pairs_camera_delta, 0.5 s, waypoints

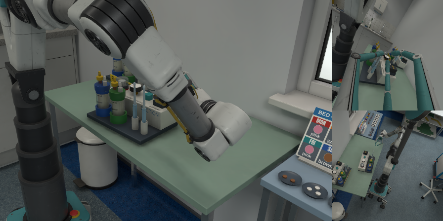R -11 -77 981, -56 -37 74, 83 -24 51, 26, tips 0 -20 200, 17 10 200, -17 10 200. Base. Camera 1394, 3 -90 -44

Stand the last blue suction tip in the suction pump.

position x=+14 y=-7 z=-27 rotation rx=+0.4 ry=-0.2 rz=+0.1 thumb thumb_x=+0 thumb_y=+0 thumb_z=+0 index index_x=+0 index_y=+0 index_z=+0 middle middle_x=+0 middle_y=+0 middle_z=+0 | base forward=+0 left=+0 turn_left=+0.0
